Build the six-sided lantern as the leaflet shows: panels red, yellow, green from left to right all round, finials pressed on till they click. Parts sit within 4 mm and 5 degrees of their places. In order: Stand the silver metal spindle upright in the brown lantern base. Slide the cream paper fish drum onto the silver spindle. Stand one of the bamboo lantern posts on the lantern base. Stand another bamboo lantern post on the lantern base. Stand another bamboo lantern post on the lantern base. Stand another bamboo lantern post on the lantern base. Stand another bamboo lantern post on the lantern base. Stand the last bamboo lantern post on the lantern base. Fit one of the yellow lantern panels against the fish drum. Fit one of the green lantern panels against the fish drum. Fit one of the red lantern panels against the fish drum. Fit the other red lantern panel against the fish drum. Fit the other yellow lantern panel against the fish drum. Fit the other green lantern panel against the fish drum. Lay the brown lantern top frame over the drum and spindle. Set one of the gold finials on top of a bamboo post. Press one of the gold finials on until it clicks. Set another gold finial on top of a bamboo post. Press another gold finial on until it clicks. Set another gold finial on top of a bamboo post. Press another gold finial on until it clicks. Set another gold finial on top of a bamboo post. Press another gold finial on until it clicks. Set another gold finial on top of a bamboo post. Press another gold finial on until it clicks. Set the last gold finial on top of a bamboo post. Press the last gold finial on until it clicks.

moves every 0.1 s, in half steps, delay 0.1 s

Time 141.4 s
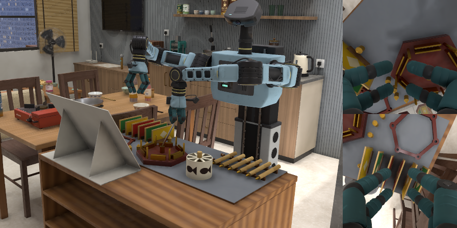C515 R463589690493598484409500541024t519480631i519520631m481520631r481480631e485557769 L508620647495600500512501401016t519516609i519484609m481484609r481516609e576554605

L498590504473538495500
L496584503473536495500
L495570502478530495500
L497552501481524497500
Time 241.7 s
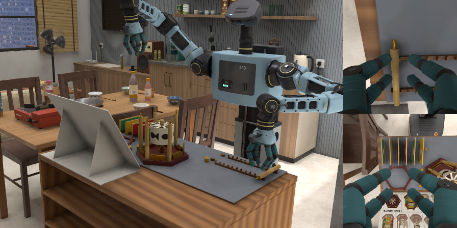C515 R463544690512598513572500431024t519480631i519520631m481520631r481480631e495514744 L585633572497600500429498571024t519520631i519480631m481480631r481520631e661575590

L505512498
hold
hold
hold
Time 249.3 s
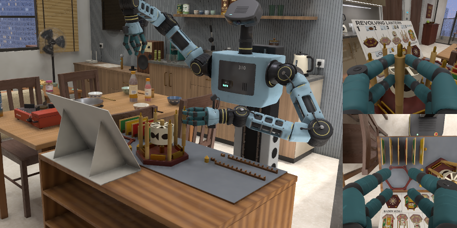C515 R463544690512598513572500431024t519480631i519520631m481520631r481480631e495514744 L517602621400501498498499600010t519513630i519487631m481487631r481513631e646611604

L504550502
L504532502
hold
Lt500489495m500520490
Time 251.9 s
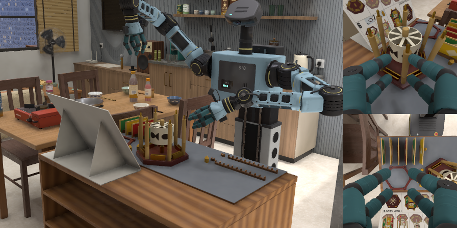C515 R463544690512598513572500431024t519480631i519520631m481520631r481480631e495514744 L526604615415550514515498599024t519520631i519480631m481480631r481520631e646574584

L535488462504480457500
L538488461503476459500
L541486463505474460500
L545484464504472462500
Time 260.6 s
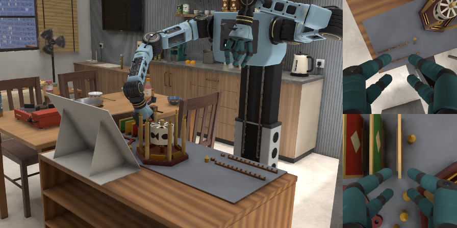C515 R480628661531590531572499431021t519481631i519519631m481519631r481481631e481536706 L560543596485599492456500590024t519520631i519480631m481480631r481520631e641508582

R504520502
hold
hold
R501500503
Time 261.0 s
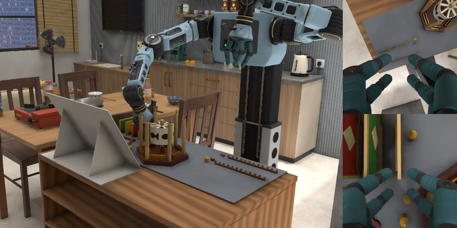C515 R480632661531590531572499431021t519481631i519519631m481519631r481481631e482538704 L560543596485599492456500590024t519520631i519480631m481480631r481520631e640508582

hold
hold
hold
R501500503t500505500i500496500m500495500r500504500
R501502503
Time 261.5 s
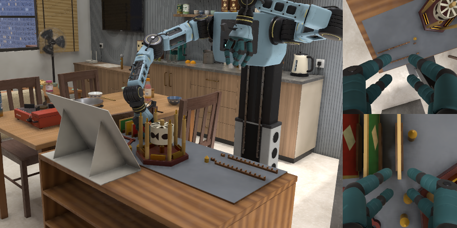C515 R480633661531590531572499431021t519481631i519519631m481519631r481482631e482538704 L560543596485598492456500590024t519520631i519480631m481480631r481520631e640508582

Rt500505500i500496500r500504500
Rt500505500i500496500m500495500r500504500
R502500501t500505500i500496500m500495500r500504500
R502498501499500502500t500505500i500496500m500495500r500504500
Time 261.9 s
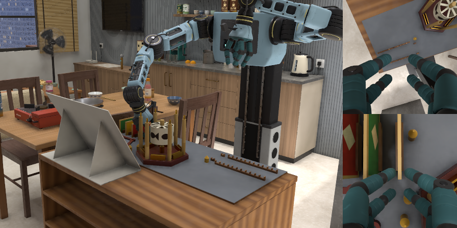C515 R480633661531590531572499431010t519488631i519514631m481513631r481486631e482539704 L560543596485599492456500590024t519520631i519480631m481480631r481520631e640508582

R501490503495500506500t500505500i500496500m500495500r500504500
R502478505490502511500t500505500i500496500m500495500r500504500
R502462505481500520500t500503500i500498500m500495500r500504500
R504448506474500525500t500500499i500501500m500496500r500504500
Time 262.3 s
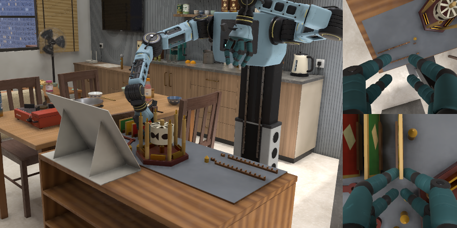C515 R480631661527592528572500430002t519493632i519511631m481507631r481491631e481537706 L560543596485599492456500590024t519520631i519480631m481480631r481520631e640508582

R506440505468500528500r500504500
R508438506467500530500t500505498i500495498m500496498r500503498
R506440505466500532500t500510497i500487495m500489495r500510495
R506442505466500532500t500513494i500480491m500482490r500516491e487454570
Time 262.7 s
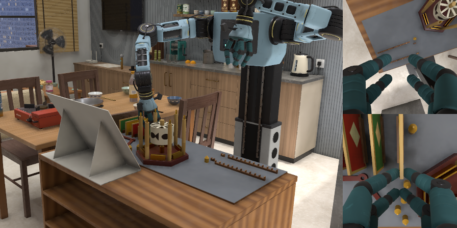C515 R480622662509599511572501430002t519494631i519512631m481506631r481493631e475527719 L560543596485599492456500590024t519520631i519480631m481480631r481520631e641508582

R506448505464500531500t500513494i500479490m500482490r500518491e492460563
R508452506464500531500r500517491
R508456506466500532500m500483490
R508460506466500532500
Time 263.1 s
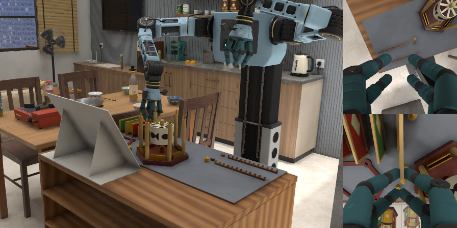C515 R480613662490599490572500430000t519495631i519511631m481504631r481494630e473519731 L560543596485599492456500590024t519520631i519480631m481480631r481520631e640508582

R507466504466500532500
R505472503466500532500
R504478502466500532500
R504484502467500530500e510532539
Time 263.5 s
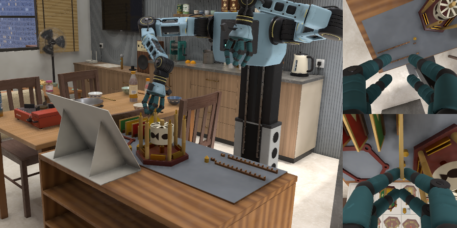C515 R480607662472591471572500430000t519495631i519511631m481504630r481494630e474519740 L560543596485599492456500590024t519520631i519480631m481480631r481520631e640508582

R503488504471500526500e510532534
R506494505478500520500
R514500516487500513500
R527506527
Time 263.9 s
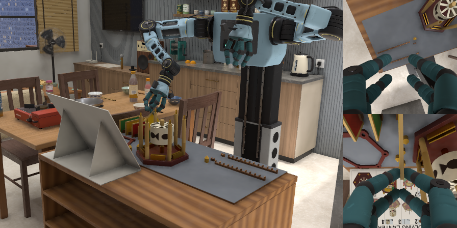C515 R481605662459581458572500430000t519495631i519511631m481504630r481494630e475524746 L560543596485599492456500590024t519520631i519480631m481480631r481520631e640508582

R536510536
R539514542
R539518542e511522526
R539516542
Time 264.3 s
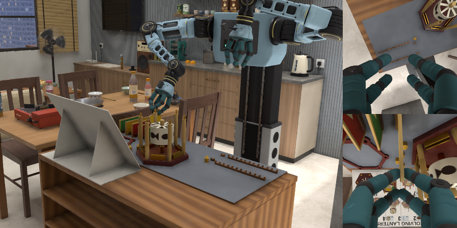C515 R486606668458579456572500430000t518495631i519511631m481504630r481494630e476526750 L560543596485598492456500590024t519520631i519480631m481480631r481520631e640508582

R536518540
R533516537
R523514525
hold
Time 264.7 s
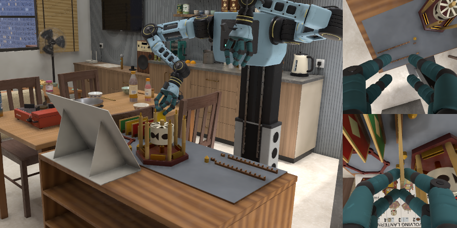C515 R492608674458579456572500430000t518495631i519511631m481504630r481493630e478529754 L560543596485598492456500590024t519520631i519480631m481480631r481520631e640508582

hold
hold
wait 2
R501504503t500506497i500489496m500491496r500509496
R501502503504500497500t500500499i500499500m500501500r500501500
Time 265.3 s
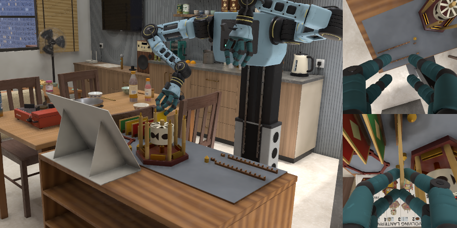C515 R493609675457579456572500430000t518495631i519511631m481504630r481493630e479529755 L560543596485598492456500590024t519520631i519480631m481480631r481520631e640508582

R499504502508500493500t500498500i500502500m500502500r500498500
R497504501513500488500t500496500i500504500m500504500r500496500
R496506500521500481500t500488500i500510499m500512501r500490500
R494506499526500475500t500487500i500511499m500517502
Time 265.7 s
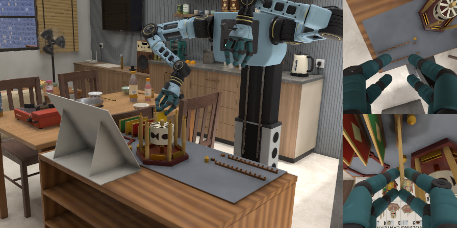C515 R493609675460582459572500430006t518492631i519514632m481505629r481490631e479528755 L560543596485598492456500590024t519520631i519480631m481480631r481520631e640508582

R495508497531500469500t500491500i500505499m500519502
R495510497535500466500t500497500i500499500m500518503
R494512495538500465500i500498500m500517503r500498500
R495504493535500466500m500502501
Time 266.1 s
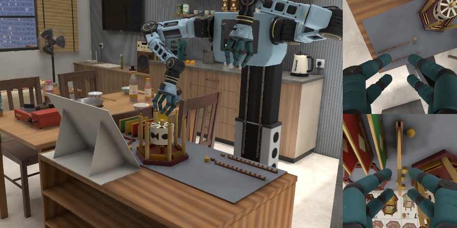C515 R492610675475593474572500430023t518481631i519520631m481522630r481482631e477526752 L560543596485598492456500590024t519520631i519480631m481480631r481520631e640508582

R498502495534500468500m500495500e485480450
R500500496531500469500m500493500
R501500498526500475500
R499500497519500480500
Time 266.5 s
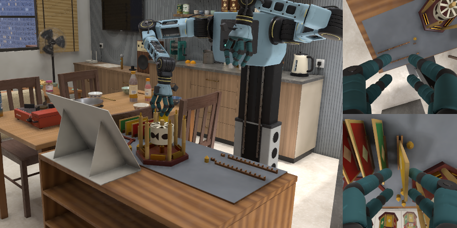C515 R492611674493600493572500430022t518481631i519520631m481520631r481481631e475523744 L560543596485598492456500590024t519520631i519480631m481480631r481520631e640508582

hold
hold
hold
hold
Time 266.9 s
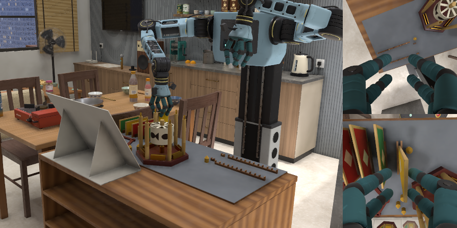C515 R492611674500600499572500430022t518481631i519520631m481519631r481481631e474522741 L560543596485599492456500590024t519520631i519480631m481480631r481520631e640508582

R504490502
R502480501
R502468501
R502460501
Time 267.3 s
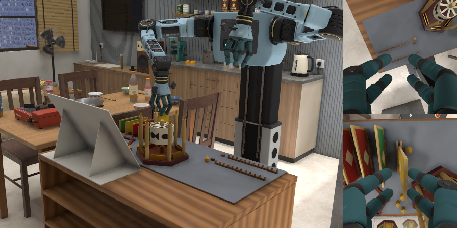C515 R492609674500600499572500430022t518481631i519520631m481519631r481481631e474522741 L560543596485598492456500590024t519520631i519480631m481480631r481520631e640508582

R502456501
R502458501
R501470503
hold
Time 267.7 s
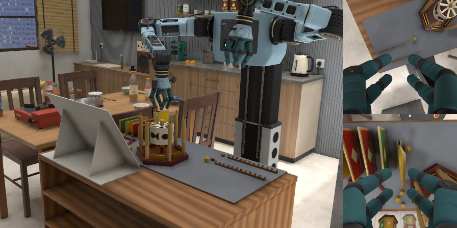C515 R492602674500600499572499430022t518481631i519520631m481519631r481481631e474520743 L560543596485599492456500590024t519520631i519480631m481480631r481520631e640508582

hold
hold
hold
R509512500
R515524501503498499500
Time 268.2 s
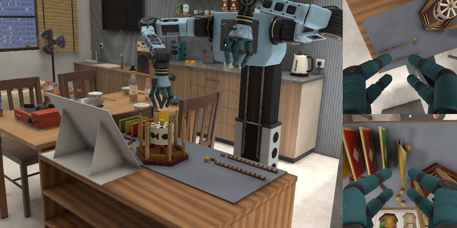C515 R492601674500600499572500430022t518481631i519520631m481519631r481481631e474519744 L560543596485599492456500590024t519520631i519480631m481480631r481520631e640508582

R519536503
R517540502
R511540501
R506536501
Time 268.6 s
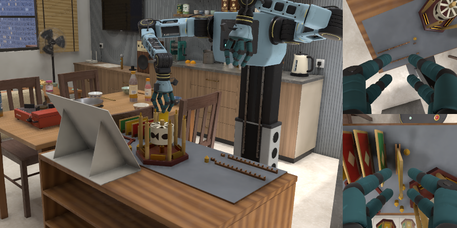C515 R494607674500600501572500431022t518481631i519520631m481519631r481481631e474521741 L560543596485599492456500590024t519520631i519480631m481480631r481520631e640508582

R503524504
hold
hold
hold
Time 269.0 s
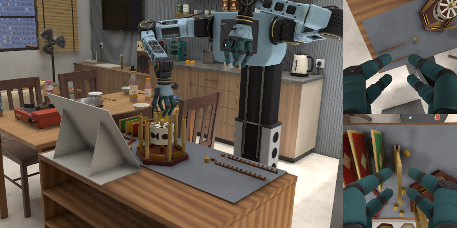C515 R495611674500600501572500431022t518481631i519520631m481519631r481481631e474523740 L560543596485599492456500590024t519520631i519480631m481480631r481520631e640508582

hold
R502502501t500504500i500495500m500496500r500505500
R500502500497500501500
R500502500t500504500m500496500r500505500
Rt500504500i500495500m500496500r500505500
Rt500504500i500495500m500496500r500505500
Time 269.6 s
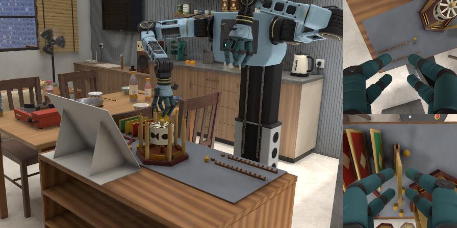C515 R494612674500600500572500431014t518485631i519515631m481516631r481485631e474523740 L560543596485599492456500590024t519520631i519480631m481480631r481520631e640508582

Rt500504500m500496500r500505500
Rt500504500i500495500m500496500r500505500
R502496501t500504500i500495500m500496500r500505500
R502482501t500504500i500495500m500496500r500505500
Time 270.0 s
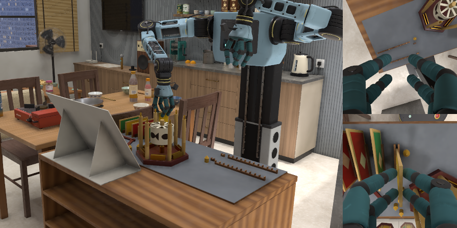C515 R494612674500600499572500431005t518489631i519511631m481511631r481490631e474524740 L560543596485599492456500590024t519520631i519480631m481480631r481520631e640508582

R502466501i500501500m500496500r500500499e499482502
R496452496499498502500t500508496i500486493m500487494r500514493
R483448485499492502500t500516491i500473484m500475485r500527484
R463452463496482503500t500522486i500464474m500467476r500536474
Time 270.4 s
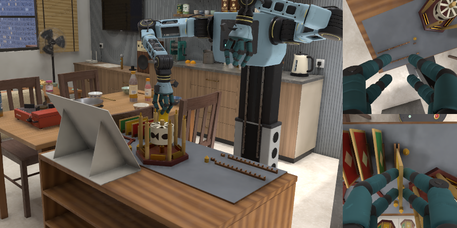C515 R494607673500600499572500431001t518492631i519510631m481509631r481491631e474521741 L560543596485599492456500590024t519520631i519480631m481480631r481520631e640508582

R442458442496474504500
R428460425493466505500i500466476r500534475
R419458416490462506500
R417456411490460506500e497486449
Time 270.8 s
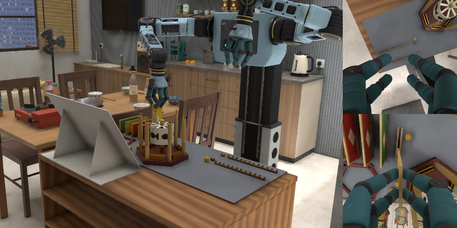C515 R486600665498600497581500441000t518494630i519508631m481508630r481493631e473518737 L560543596485598492456500590024t519520631i519480631m481480631r481520631e640508582

R417456411489460508500e499484439
R420456410489460508500
R424458407489458508500
R434466408492456507500
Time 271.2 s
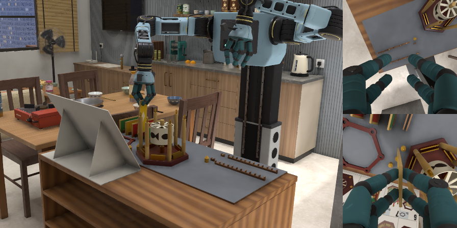C515 R471593650496600491592500462000t518494630i519508631m481508630r481493631e473516728 L560543596485598492456500590024t519520631i519480631m481480631r481520631e640508582

R447476410495456506500
R464492417499456506500
R482504421502456505500
R501520431507456504500
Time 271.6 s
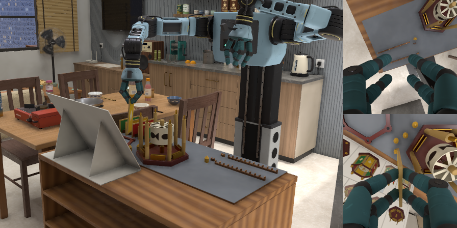C515 R461588634497599487599501486000t518494630i519508631m481508630r481493631e475517715 L560543596485599492456500590024t519520631i519480631m481480631r481520631e640508582

R516532437510456503500
R526542444513456502500
R532544449513458500500
R535542457511462501500
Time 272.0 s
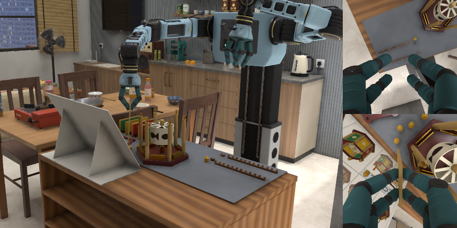C515 R462593623499600493599502512000t518494630i519508631m481508630r481493631e480521700 L560543596485598492456500590024t519520631i519480631m481480631r481520631e640508582

R539536468511468501500
R541524485506478501500e527510464
R542514501504488502500
R531504509
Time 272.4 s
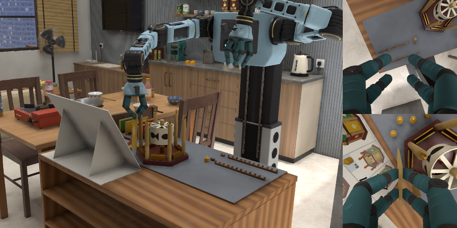C515 R468599616500600499595500532000t518494630i519508631m481508630r481493631e488525689 L560543596485599492456500590024t519520631i519480631m481480631r481520631e640508582

hold
hold
hold
hold
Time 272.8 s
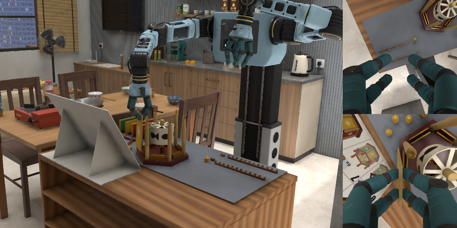C515 R471600617500600499594501534000t518494630i519508631m481508630r481493631e487524690 L560543596485598492456500590024t519520631i519480631m481480631r481520631e641508582

hold
R501500503501498494500
R498502504501498489500
R498504504501498489500
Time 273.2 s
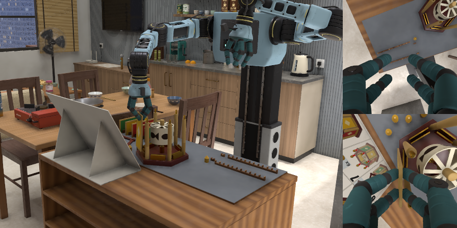C515 R472600617500600500594500534000t518494630i519508631m481508630r481493631e487524690 L560543596485599492456500590024t519520631i519480631m481480631r481520631e641508582

R500502504
R508500506
R518498509
R523498512
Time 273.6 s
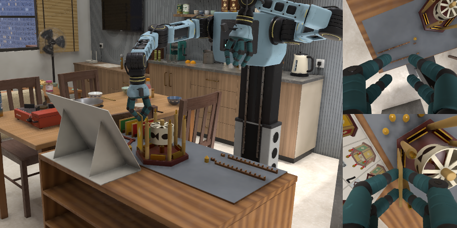C515 R472601617505600500594495535000t518494630i519508631m481508630r481493631e488526689 L560543596485599492456500590024t519520631i519480631m481480631r481520631e641508582

R522498514
R515498510
R508498506t500520488m500467476
R503504504
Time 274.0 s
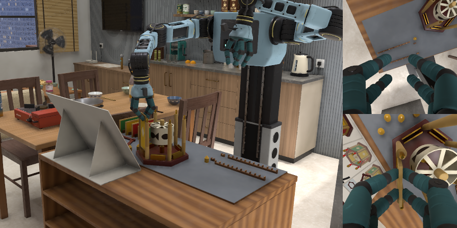C515 R475601618505600500594495535000t518494630i519508631m481508630r481493631e486525691 L560543596485598492456500590024t519520631i519480631m481480631r481520631e641508582

R501510503
R501516503
R501518503
R503524504
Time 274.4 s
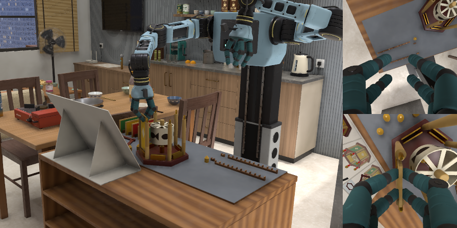C515 R475602618505600500594495535000t518493630i519508631m481508630r481493631e486526691 L560543596485599492456500590024t519520631i519480631m481480631r481520631e641508582

R503526504
R503520504
hold
hold
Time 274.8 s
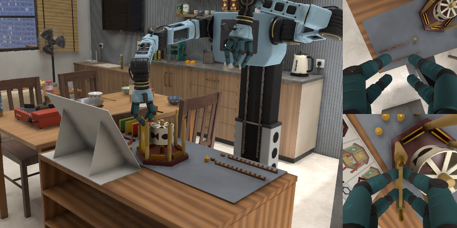C515 R475606618505600500594495535000t518493630i519508631m481508630r481493631e487528690 L560543596485598492456500590024t519520631i519480631m481480631r481520631e641508582

hold
hold
R501502503t500510495i500481490m500482490r500519490
Rt500500499i500499500m500501500r500501500
R501502503t500498500i500502500m500502500r500498500
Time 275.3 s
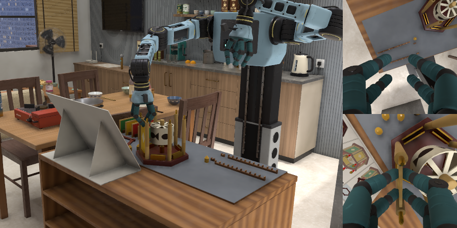C515 R475607618505600500594495535000t518493630i519508631m481508630r481493631e487529690 L560543596485598492456500590024t519520631i519480631m481480631r481520631e641508582

Rt500496500i500504500m500504500r500496500
Rt500490501i500509500m500509500r500489500
R501498503t500489501i500510500m500510500r500488500
R501480503t500493501i500507500m500507500r500492500
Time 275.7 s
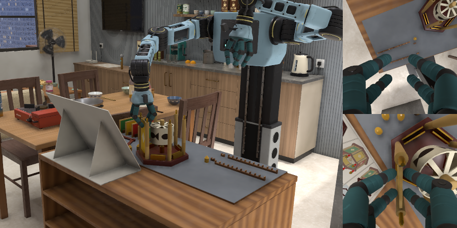C515 R475607618505600500594495535013t518486631i519514631m481515631r481486631e487529690 L560543596485599492456500590024t519520631i519480631m481480631r481520631e641508582

R500460504i500503500m500503500r500497500
R500440509e487466509
R496428516502504501500
R487434538507512504500
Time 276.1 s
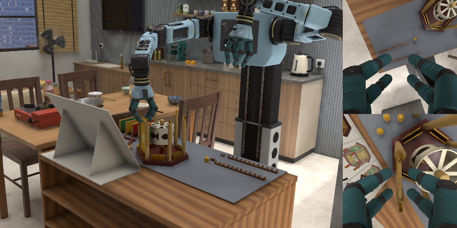C515 R475601619505600500594495535022t518481631i519519631m481519631r481481631e486526692 L560543596485598492456500590024t519520631i519480631m481480631r481520631e641508582

R480446566512520504500
R471460593518528505500
R464466610522534505500e467468566
R464474619524538506500
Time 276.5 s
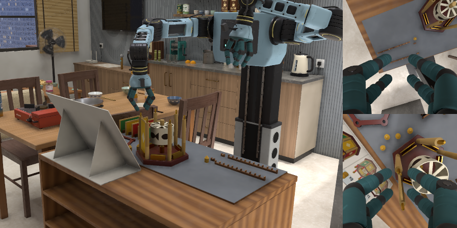C515 R472592630503600506597496523022t518481631i519519631m481519631r481481631e481519699 L560543596484598492456500590024t519520631i519480631m481480631r481520631e641508582

R467478618525538504500
R475488611523540503500
R480498602523540503500
R486514594521542502500
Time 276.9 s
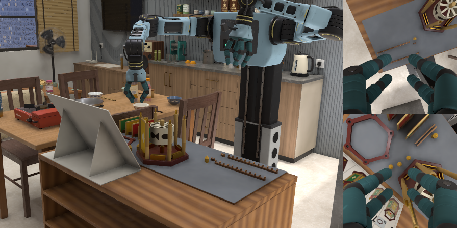C515 R466589649503598518600497500022t518481631i519519631m481519631r481481631e476515711 L560543596485598492456500590024t519520631i519480631m481480631r481520631e641508582

R491528585522542500500
R499542573521542499500e495514522
R502554562519542498500e498518508
R509568549515542497500
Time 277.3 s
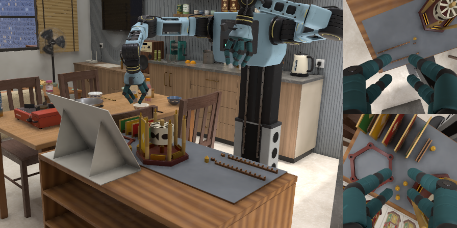C515 R465594663508596528597499476022t518481631i519519631m481519631r481481631e474517718 L560543596485599492456500590024t519520631i519480631m481480631r481520631e640508582

R512580538513542496500
R518592527512544495500
R520602517512544495500
R523604512510542494500
